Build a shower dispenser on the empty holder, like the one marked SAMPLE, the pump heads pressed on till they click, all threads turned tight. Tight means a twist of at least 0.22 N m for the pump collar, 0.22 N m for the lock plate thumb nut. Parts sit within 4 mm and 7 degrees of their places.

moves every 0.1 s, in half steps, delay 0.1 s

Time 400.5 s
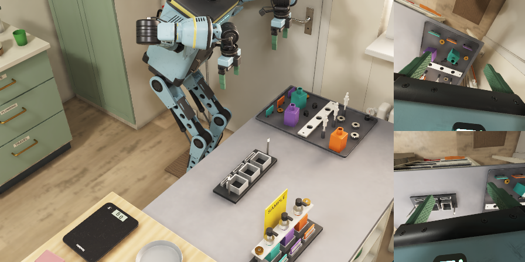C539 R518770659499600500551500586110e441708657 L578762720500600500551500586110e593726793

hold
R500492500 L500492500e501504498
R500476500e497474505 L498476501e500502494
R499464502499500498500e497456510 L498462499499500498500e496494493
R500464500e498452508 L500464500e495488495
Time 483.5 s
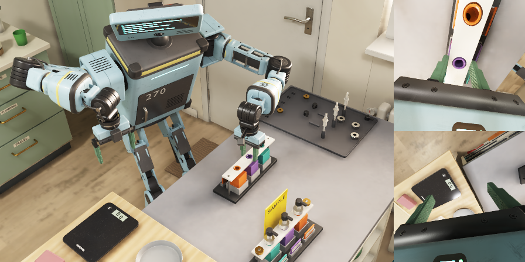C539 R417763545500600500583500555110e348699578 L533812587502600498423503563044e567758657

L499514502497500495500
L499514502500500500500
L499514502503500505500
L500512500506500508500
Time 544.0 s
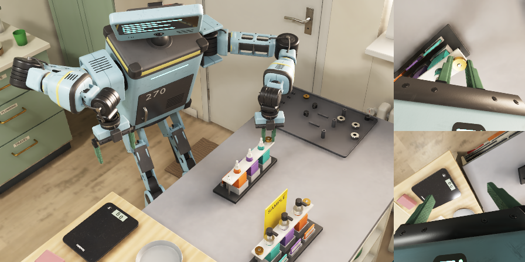C539 R417763545500600500583500555110e348699578 L555814614500600500599500489027e580749686

hold
hold
hold
L500500500500474500510
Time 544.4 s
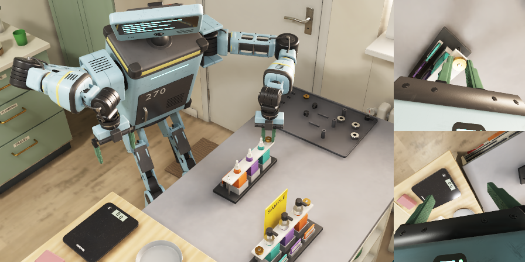C539 R417763545500600500583500555110e348699578 L555814614500600500599500483027e580749686

L500500500500444500500
L500500500500416500500e499496496
L500500500500396500500
L500500500500388500500
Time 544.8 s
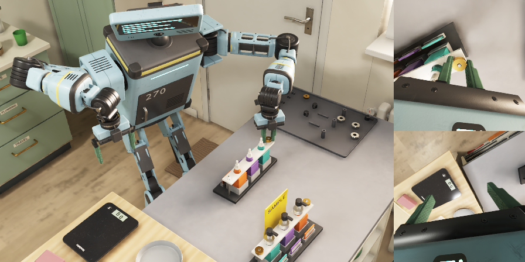C539 R417763545500600500583500555110e348699578 L555814614500600499591500540027e580749686

L500500500500386500500
L500500500501386502500e500500500
L500500500499386502500
L501500498500386500500
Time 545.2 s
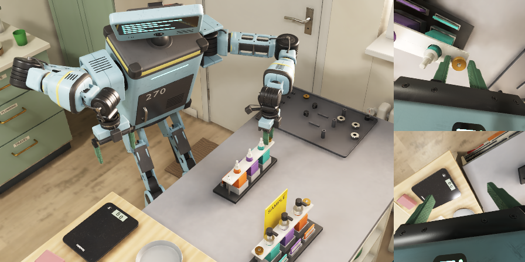C539 R417763545500600500583500555110e348699578 L555814613500600500529500596037e580750686

L500502500500386500500
L500500500500386500500e500500500
L500500500501386502500
L500500500499386502500
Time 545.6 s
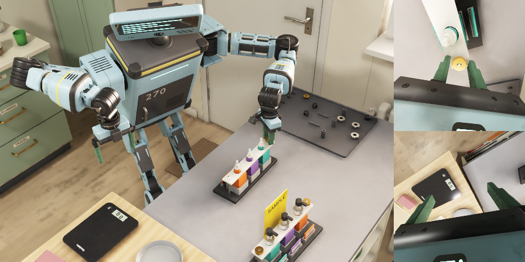C539 R417763545500600500583500555110e348699578 L555814613500600500446500584037e580750686

L500502500500386500500
L500500500500386500500e500500500
L500500500500386500500
L500500500500386500500
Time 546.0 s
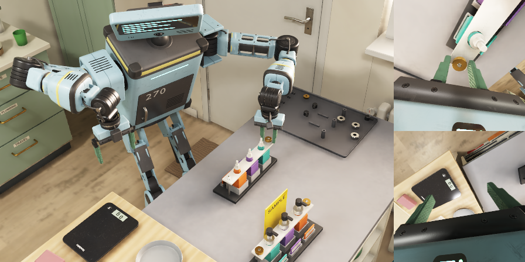C539 R417763545500600500583500555110e348699578 L555814613500600499401500514037e580751686

L500500500501386502500
L500500500501386502500e500500500
L500498500500390500500
L500500500501408498500
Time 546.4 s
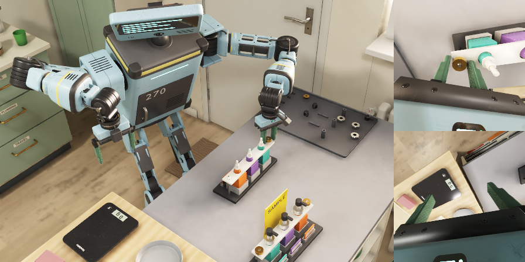C539 R417763545500600500583500555110e348699578 L555814613500600499424499435037e580752686

L500500500500434500464
L500500500500488500500
L500500500500542500500
L500502500500580500500e501492498
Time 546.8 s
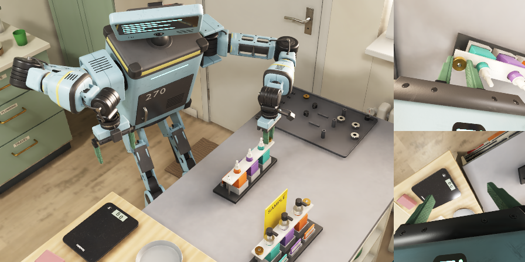C539 R417763545500600500583500555110e348699578 L555814613500600499433499426027e580753686

L500502500500604500500
L500502500500612500500
L500502500500614500500
L500502500501614498500
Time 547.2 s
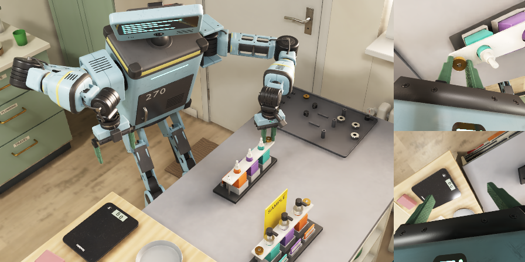C539 R417763545500600500583500555110e348699578 L555814613500600500401499487027e580752686

L500502500499614498500e500492500
L500502500498614499500
L500502500500614500500
L500502500500616500500
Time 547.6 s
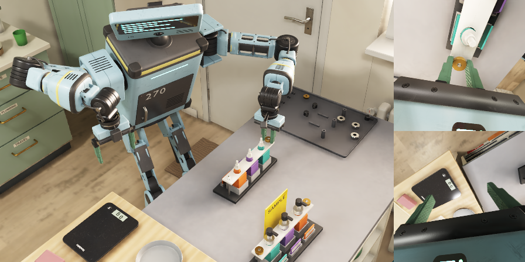C539 R417763545500600500583500555110e348699578 L555814613500600500433500574027e580751686

L500502500498614499500e501494502
L502502501498614499500
L502502501500614500500
L502500501498614499500
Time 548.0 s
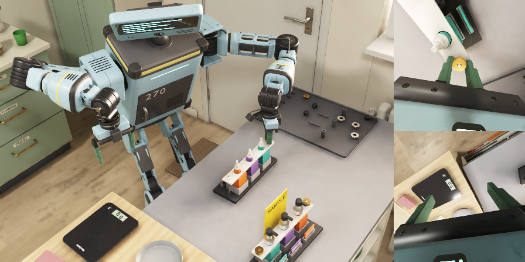C539 R417763545500600500583500555110e348699578 L555814613500600500502500600027e580750686

L500502500498614499500e500494500
L500500500499614498500
L500500500499614498500
L500500500500614500500
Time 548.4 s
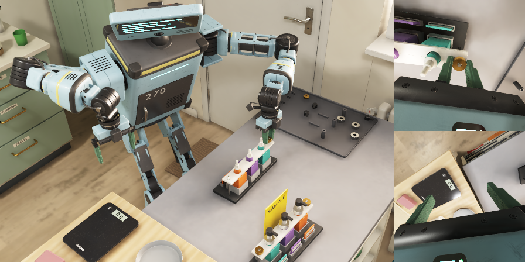C539 R417763545500600500583500555110e348699578 L555814614500600500577500564027e580749686

L500500500500610500500e501494498
L500500500500594500500
L500500500500570500500
L500500500500538500500
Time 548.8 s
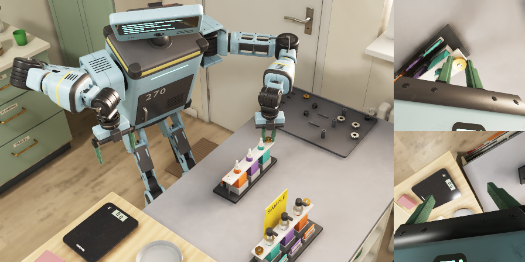C539 R417763545500600500583500555110e348699578 L555814614500600500599500489027e580749686

hold
hold
L500500500500500500510
hold
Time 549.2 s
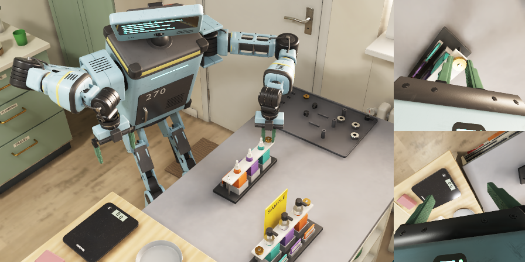C539 R417763545500600500583500555110e348699578 L555814614500600500599500484027e580749686

hold
hold
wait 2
L500486500
L501474502
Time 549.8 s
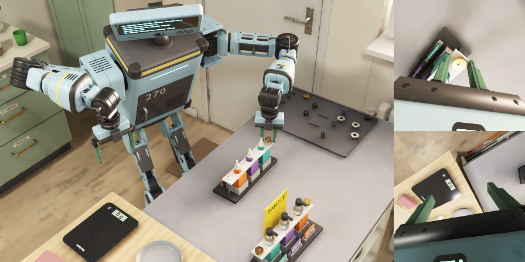C539 R417763545500600500583500555110e348699578 L555813614500600500599500483037e580748686

L505472512500492500500
L509476527500480500504
L519486555500462500500
L528498580500446500500
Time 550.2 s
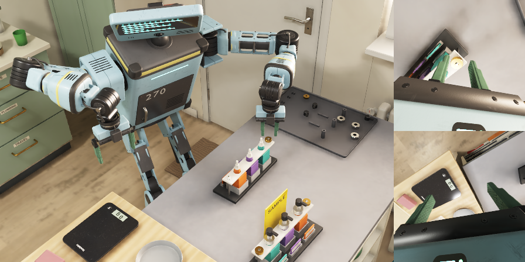C539 R417763545500600500583500555110e348699578 L557808620500600500600500499041e581747693

L535510594500438500500
L536516599502434501500
L538520599502432501500
L540522598502430501500
